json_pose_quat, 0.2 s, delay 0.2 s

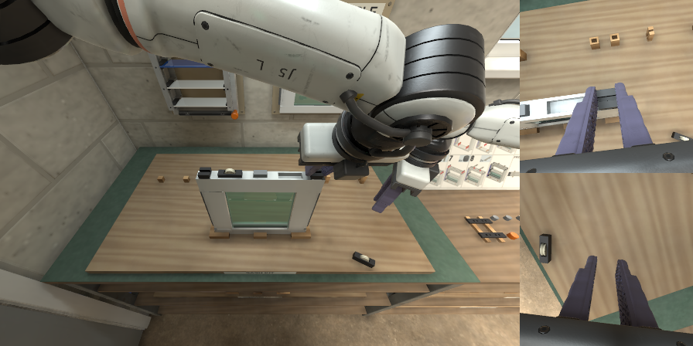R 439 -329 151, 1 0 -100, 86 -51 1, 25. L 426 -124 295, 53 -1 -85, -2 -100 0, 23. Base. Head 0 46. Camera 149 0 569, 70 0 -72, -1 -100 0
{"right": {"position": [0.439, -0.329, 0.151], "rotation": [0.002, 0.869, 0.495, 0.004], "gripper": 0.025}, "left": {"position": [0.426, -0.124, 0.295], "rotation": [0.003, 0.961, -0.007, 0.276], "gripper": 0.023}, "base": [0.000, 0.000, 0.000], "head": [-0.006, 0.800]}

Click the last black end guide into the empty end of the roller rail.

{"right": {"position": [0.440, -0.329, 0.150], "rotation": [0.000, 0.866, 0.499, 0.000]}, "left": {"position": [0.427, -0.124, 0.279], "rotation": [0.002, 0.963, -0.008, 0.270], "gripper": 0.000}}
